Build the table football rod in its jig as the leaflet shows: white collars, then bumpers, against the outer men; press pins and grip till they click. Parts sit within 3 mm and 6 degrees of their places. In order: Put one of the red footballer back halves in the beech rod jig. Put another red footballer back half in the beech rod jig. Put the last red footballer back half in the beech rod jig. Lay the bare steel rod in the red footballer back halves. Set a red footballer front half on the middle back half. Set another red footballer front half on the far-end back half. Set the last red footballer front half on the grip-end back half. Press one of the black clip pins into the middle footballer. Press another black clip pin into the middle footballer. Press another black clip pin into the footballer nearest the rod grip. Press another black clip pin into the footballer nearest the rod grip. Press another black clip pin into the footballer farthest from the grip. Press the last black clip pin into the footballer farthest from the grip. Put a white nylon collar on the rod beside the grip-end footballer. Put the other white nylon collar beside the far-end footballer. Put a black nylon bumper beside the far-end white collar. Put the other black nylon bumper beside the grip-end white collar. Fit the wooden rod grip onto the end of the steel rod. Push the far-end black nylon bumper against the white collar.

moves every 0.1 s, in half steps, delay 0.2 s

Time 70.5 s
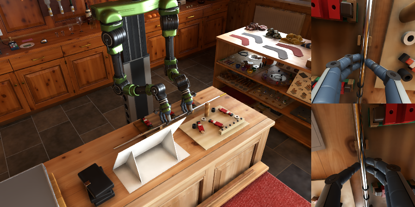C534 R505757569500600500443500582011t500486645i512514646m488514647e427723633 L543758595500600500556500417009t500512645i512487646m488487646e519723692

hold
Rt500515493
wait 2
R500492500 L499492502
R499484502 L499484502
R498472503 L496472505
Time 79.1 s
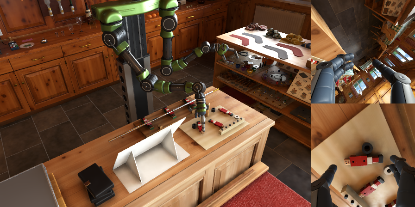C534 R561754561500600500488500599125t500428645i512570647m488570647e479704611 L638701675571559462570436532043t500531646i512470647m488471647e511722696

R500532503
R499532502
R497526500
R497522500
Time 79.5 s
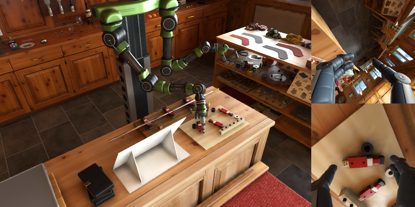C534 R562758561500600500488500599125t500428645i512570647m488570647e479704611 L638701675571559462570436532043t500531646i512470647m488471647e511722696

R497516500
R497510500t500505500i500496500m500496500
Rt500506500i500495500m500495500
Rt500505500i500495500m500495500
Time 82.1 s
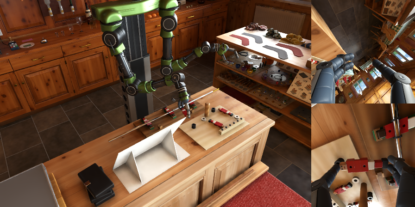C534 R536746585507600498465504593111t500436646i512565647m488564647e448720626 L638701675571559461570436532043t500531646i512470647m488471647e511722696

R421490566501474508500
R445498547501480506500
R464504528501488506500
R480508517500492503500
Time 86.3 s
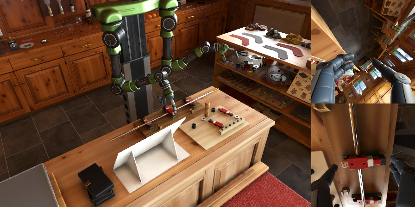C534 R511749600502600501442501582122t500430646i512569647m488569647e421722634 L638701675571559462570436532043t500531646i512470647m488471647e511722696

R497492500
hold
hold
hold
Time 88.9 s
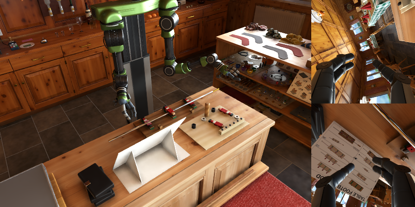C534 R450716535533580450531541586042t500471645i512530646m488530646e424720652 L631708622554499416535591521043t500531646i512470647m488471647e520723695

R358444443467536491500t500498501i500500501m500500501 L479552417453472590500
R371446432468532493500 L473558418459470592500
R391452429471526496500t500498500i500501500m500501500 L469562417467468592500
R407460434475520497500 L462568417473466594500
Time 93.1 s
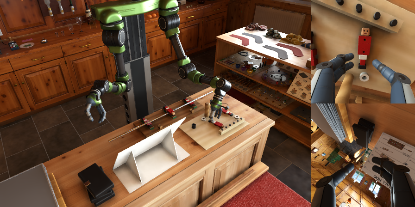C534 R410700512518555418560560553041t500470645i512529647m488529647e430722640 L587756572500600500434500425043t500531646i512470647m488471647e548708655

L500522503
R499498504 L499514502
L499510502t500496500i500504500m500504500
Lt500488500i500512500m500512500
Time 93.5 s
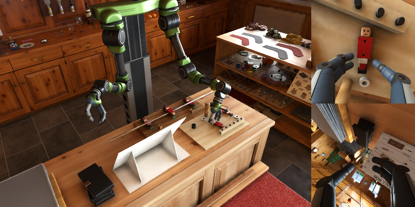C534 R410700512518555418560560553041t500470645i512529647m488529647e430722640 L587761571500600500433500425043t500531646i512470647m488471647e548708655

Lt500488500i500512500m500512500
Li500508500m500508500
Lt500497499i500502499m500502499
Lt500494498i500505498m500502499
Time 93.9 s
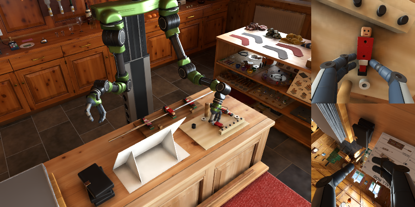C534 R410700512518555418560560553041t500470645i512529647m488529647e430722640 L587762571500600500434500425026t500522646i512479647m488479647e548708655

Lt500492496i500508497m500504498
hold
Lt500491497i500511497m500505499
hold
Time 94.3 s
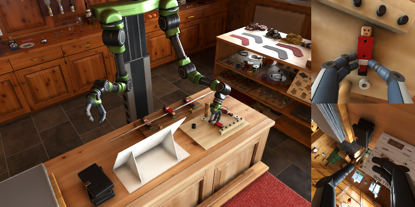C534 R410700512518555418560560553041t500470645i512529647m488529647e430722640 L587762571500600500434500425021t500519645i512479647m488483646e548708655

hold
Li500512497
hold
L498492503
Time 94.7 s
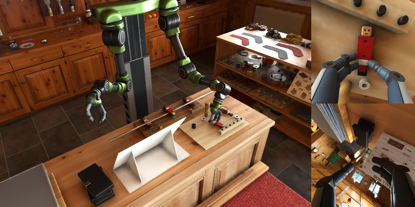C534 R410700512518555418560560553041t500470645i512529647m488529647e430722640 L587762571500600500434500425020t500518645i512479647m488485646e548708655

L493480502i500511496
L475470504500500497500
L445464504498500496500
L408462507496502495500
L373462510495504494500
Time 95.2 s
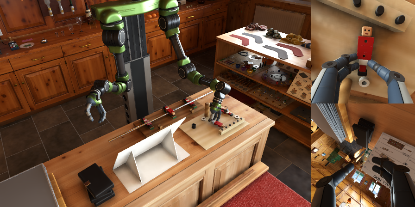C534 R410700512518555418560560553041t500470645i512529647m488529647e430722640 L586760571500600500434500425020t500519645i512479647m488485646e547708655

L350462514495506494500
L339462515495506494500
L336462516495508496500
L335462517496508499500
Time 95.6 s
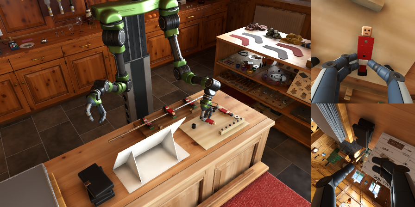C534 R410700512518555418560560553041t500470645i512529647m488529647e430722640 L569754572504600497432501426020t500519645i512479647m488485646e537714661

L335464517496510502500
L336464520496512502500
L336468520498512503500
L336470520499512504500
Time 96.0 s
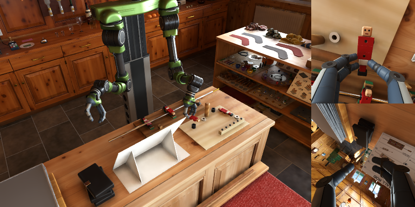C534 R410700512518555418560560553041t500470645i512529647m488529647e430722640 L542748574506600494429500429020t500519645i512479647m488485646e527718669

L336476520501514506500
L335482522504514505500
L337490521505514506500
L346496520506512505500m500504498
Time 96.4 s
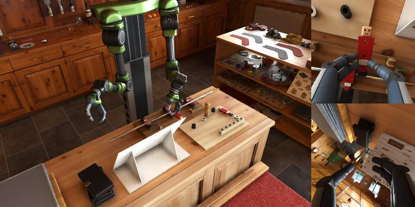C534 R410700512518555418560560553041t500470645i512529647m488529647e430722640 L516744577504600493424499435020t500519645i512479647m488485646e520720672

L361502519508512503500
L380506518508510503500
L408508514508508503500
L437510511
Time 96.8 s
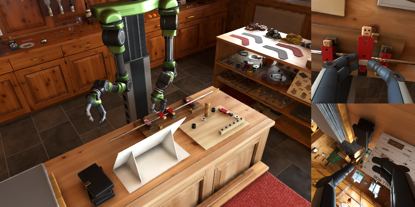C534 R410700512518555418560560553041t500470645i512529647m488529647e430722640 L490743580502600497420499440019t500519645i512479647m488485645e515719672

L462510507
L481508506
L490504503
L495502504
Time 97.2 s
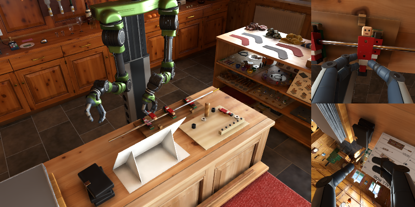C534 R410700512518555418560560553041t500470645i512529647m488529647e430722640 L478745581501600500418501443019t500519645i512479647m488485645e512719670

hold
hold
hold
hold
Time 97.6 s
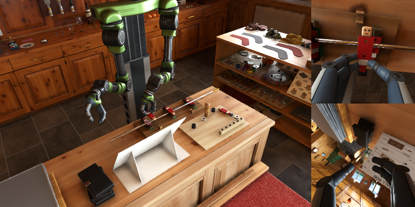C534 R410700512518555418560560553041t500470645i512529647m488529647e430722640 L476745582500600500418500443019t500519645i512479647m488485645e511719670

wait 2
L491500496
L481502489498500499500
L473506483498500496500
L471512481496500495500
L475516484496500495500
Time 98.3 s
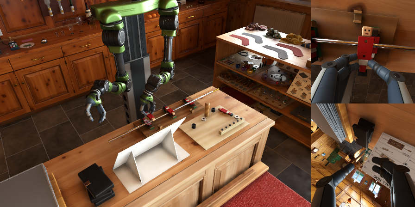C534 R410700512518555418560560553041t500470645i512529647m488529647e430722640 L475746580501600500418500443019t500519645i512479647m488485645e511719669

L480520487
L488522496
L494522498
L499522502
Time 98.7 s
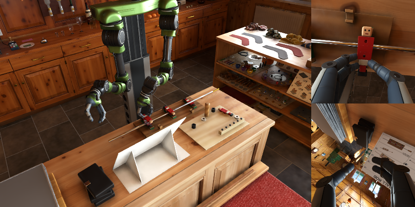C534 R410700512518555418560560553041t500470645i512529647m488529647e430722640 L471749577503600499418502443019t500519645i512479647m488485645e509718667

L500520503
L500516503
L500512503t500494498i500509497m500503499
Lt500498500i500503499m500501500
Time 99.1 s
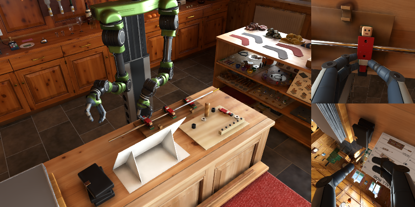C534 R410700512518555418560560553041t500470645i512529647m488529647e430722640 L470752577503600498418502443019t500519645i512479647m488485645e509718667

Lt500501500i500499500m500499500
Lt500502500i500498500m500498500
Lt500503500i500497500m500496500
Lt500504500i500496500m500495500
Lt500509500i500493500m500490501
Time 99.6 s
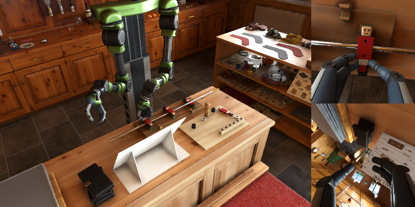C534 R410700512518555418560560553041t500470645i512529647m488529647e430722640 L470754577503600498418502443023t500520645i512478647m488484645e509718668

Lm500490501
hold
hold
L500498503m500498501
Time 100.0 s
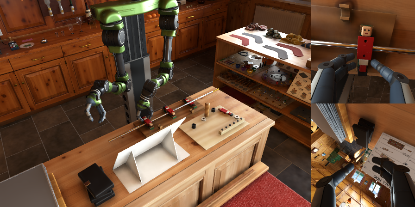C534 R410700512518555418560560553041t500470645i512529647m488529647e430722640 L470754577503600498418502443038t500528645i512472647m488475646e509718668

L500490503
L500482503m500499500
L500472503
L500468503
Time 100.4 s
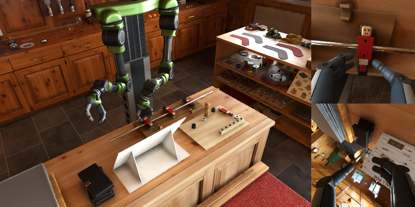C534 R410700512518555418560560553041t500470645i512529647m488529647e430722640 L470753577503600498418502443043t500530645i512470647m488471647e509718668

L500472503
L500478503
hold
hold
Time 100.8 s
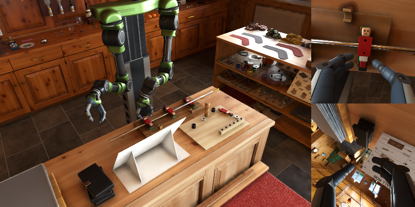C534 R410700512518555418560560553041t500470645i512529647m488529647e430722640 L470749577503600498418502443043t500530645i512470647m488471646e509718667

hold
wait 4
L509492504498500499500
L521486505496500499500
L546484512494500498500
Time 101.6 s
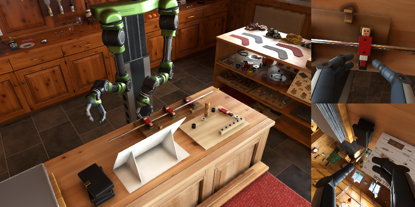C534 R410700512518555418560560553041t500470645i512529647m488529647e430722640 L470748577503600498418502443043t500530645i512470647m488471646e509717666

L574484518492500497500
L607486527489500494500
L629488531488498493500
L644490534487496490500
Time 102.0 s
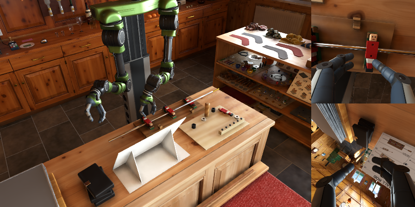C534 R410700512518555418560560553041t500470645i512529647m488529647e430722640 L478745579505600495418501443043t500530645i512470647m488471646e511718669

R500498503 L651490535488494489500
L653490536490494490500
L651492535491492488500
L639494534493492490500
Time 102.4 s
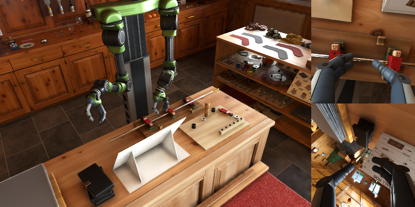C534 R410700512518555418560560553041t500470645i512529647m488529647e430722640 L501744583509599488419500441043t500530645i512470647m488471646e516721679

L626494531493492490500
L605494526494492491500
L583496522496494492500
L554496515
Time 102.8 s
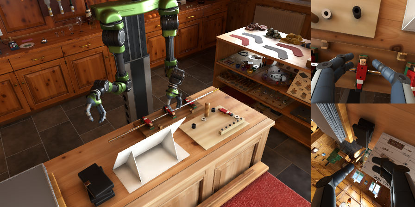C534 R410700512518555418560560553041t500470645i512529647m488529647e430722640 L523743588515598484422501438043t500530645i512470647m488471646e519722686

hold
L511498506500498497500
hold
hold
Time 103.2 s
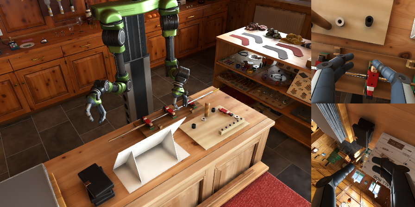C534 R410700512518555418560560553041t500470645i512529647m488529647e430722640 L532742590517597483423503436043t500530645i512470647m488471646e520722688

hold
B500496500
B500486499
B500472499
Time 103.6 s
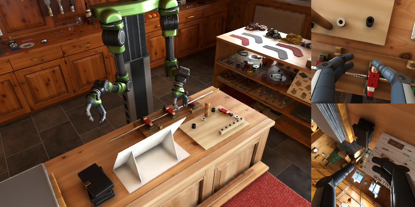C534 R410700512518555418560560553041t500470645i512529647m488529647e430722640 L532742590518597483423503436043t500530645i512470647m488471646e520722688

B499459498
L488498493 B499450498
B499447497
B499449498
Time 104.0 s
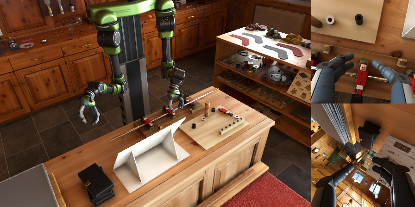C534 R399699505517555418560560553041t500470645i512529647m488529647e421722633 L522742583518597483423503436043t500530645i512470647m488471646e511722682

B499455498
B500465499
B500479499
hold
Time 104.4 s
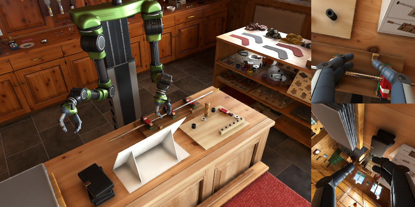C534 R378701492517555418561559553041t500470645i512529647m488529647e402722622 L501742569518597483423504437043t500530645i512470647m488471646e492722669

hold
hold
hold
hold
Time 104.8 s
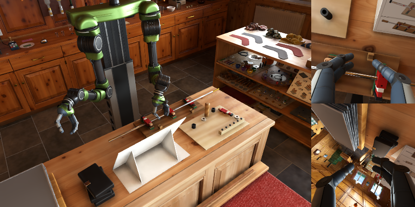C534 R376700492517555418561560552042t500470645i512529647m488529647e397722619 L500742568518597483423503437043t500530645i512470647m488471646e488722666

hold
hold
hold
hold
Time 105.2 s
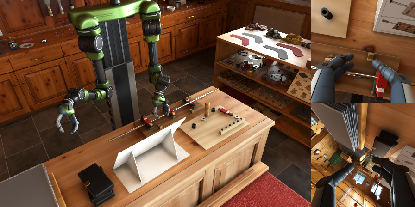C534 R376700491517555418561560552042t500470645i512529647m488529647e397722619 L499742568518597483423503437043t500530645i512470647m488471646e488722666

L526498502498500499500
L554498498500500497500
L590502492502498494500
L620506486503498492500
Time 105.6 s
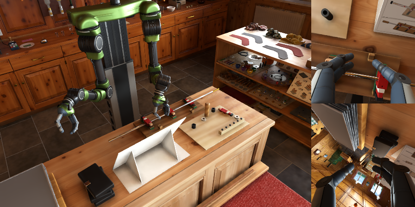C534 R376700491517555418561560552042t500470645i512529647m488529647e397722619 L501742568518597483423503437043t500530645i512470647m488471646e488722666

L646516484508496493500
L662524483511496496500
L673530488513494500500
L675532495513494500500
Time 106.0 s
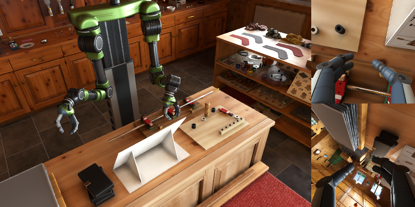C534 R376700491517555418561560552042t500470645i512529647m488529647e397722619 L520744565521597486424507436043t500530645i512470647m488471646e492722660

L675530502513496502500
L675528512514496505500
L675524525511496508500
L674520537510496510500
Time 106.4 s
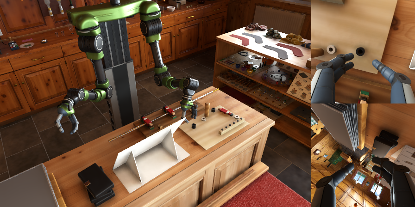C534 R376700491517555418561560552042t500470645i512529647m488529647e397722619 L549749564521598494425512435043t500530645i512470647m488471646e502718649

L671514552507496510500
L667510564507498510500
L660504576505498514500
L655502587502498514500
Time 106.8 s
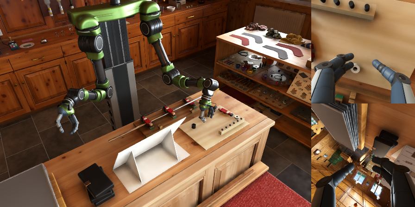C534 R376700491517555418561560552042t500470645i512529647m488529647e397722619 L576753570515599500426511434043t500530645i512470647m488471646e518711642

L643498593502496514500
L629496595499496514500
L607494591499496512500
L585496580497498510500
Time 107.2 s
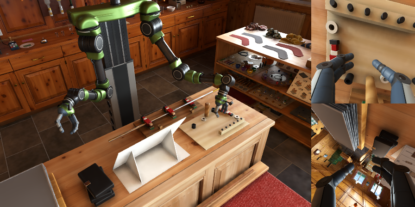C534 R376700491517555418561560552042t500470645i512529647m488529647e397722619 L601754584506600501426506433043t500530645i512470647m488471646e536702641

L556502559
L533508539499498504500
L515510521
L506508512
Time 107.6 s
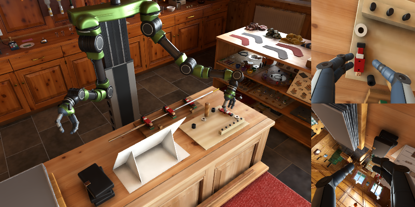C534 R376700492517555418561560552042t500470645i512529647m488529647e397722619 L614754596501600500427500432043t500530645i512470647m488471646e548693644

L502504507500500500500
hold
hold
hold
